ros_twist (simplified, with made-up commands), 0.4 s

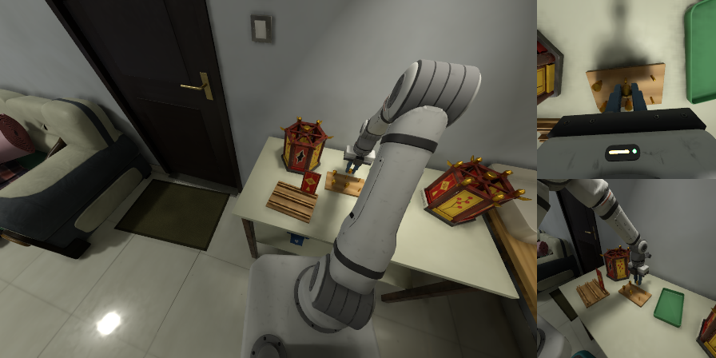R 562 -200 78, 0 0 -100, -27 -96 0, 17. Base. Camera -1 153 706, 62 3 -79, 5 -100 0

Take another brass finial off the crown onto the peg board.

twist: {linear: {x: 0.000, y: 0.001, z: -0.010}, angular: {x: 0.00, y: 0.00, z: 0.00}}
gripper: {position: 0.000}
cmd_vel: {linear: {x: 0.000, y: 0.000}, angular: {z: 0.000}}
